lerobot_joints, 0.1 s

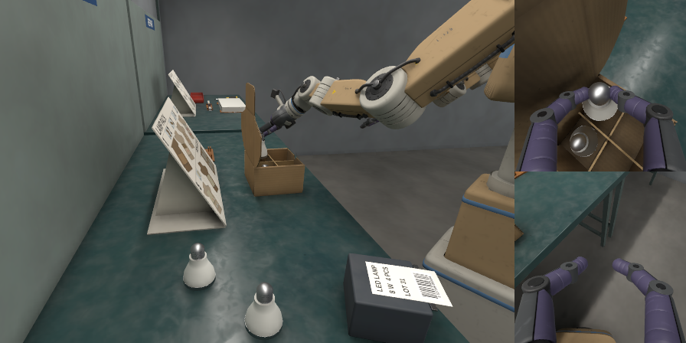R joints 47 19 -97 102 35 -80 151, 463 -93 176, 77 1 -64, 2 -100 0, 30, tips 0 -24 146, 0 23 147. L joints 35 17 -36 67 0 -49 133, 635 277 163, 75 10 -65, 13 -99 0, 20, tips 0 17 146, 0 -19 146. Torso joints 647. Base. Camera -33 917 422, 67 -63 -39, -68 -74 2
{"right_j1.pos": 47.2, "right_j2.pos": 19.3, "right_j3.pos": -96.8, "right_j4.pos": 101.6, "right_j5.pos": 34.8, "right_j6.pos": -80.4, "right_j7.pos": 151.2, "right_grip.pos": 23, "right_thumb_x.pos": 0.0, "right_thumb_y.pos": -23.5, "right_thumb_z.pos": 146.4, "right_index_x.pos": 0.0, "right_index_y.pos": 22.6, "right_index_z.pos": 146.6, "left_j1.pos": 35.2, "left_j2.pos": 16.7, "left_j3.pos": -35.6, "left_j4.pos": 67.3, "left_j5.pos": -0.3, "left_j6.pos": -49.4, "left_j7.pos": 133.4, "left_grip.pos": 16, "left_thumb_x.pos": 0.0, "left_thumb_y.pos": 17.2, "left_thumb_z.pos": 145.8, "left_index_x.pos": 0.0, "left_index_y.pos": -19.1, "left_index_z.pos": 146.1, "t1.pos": 646.9, "forward.pos": 0.0, "left.pos": 0.0, "turn_left.pos": 0.0}

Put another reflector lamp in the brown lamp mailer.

{"right_j1.pos": 47.2, "right_j2.pos": 19.3, "right_j3.pos": -96.8, "right_j4.pos": 101.6, "right_j5.pos": 34.8, "right_j6.pos": -80.3, "right_j7.pos": 151.2, "right_grip.pos": 23, "right_thumb_x.pos": 0.0, "right_thumb_y.pos": -23.5, "right_thumb_z.pos": 146.4, "right_index_x.pos": 0.0, "right_index_y.pos": 22.7, "right_index_z.pos": 146.6, "left_j1.pos": 35.2, "left_j2.pos": 15.1, "left_j3.pos": -37.2, "left_j4.pos": 61.1, "left_j5.pos": 2.2, "left_j6.pos": -44.2, "left_j7.pos": 132.6, "left_grip.pos": 4, "left_thumb_x.pos": 0.0, "left_thumb_y.pos": 2.5, "left_thumb_z.pos": 139.6, "left_index_x.pos": 0.0, "left_index_y.pos": 3.7, "left_index_z.pos": 136.3, "t1.pos": 646.9, "forward.pos": -0.2, "left.pos": -0.1, "turn_left.pos": 0.0}
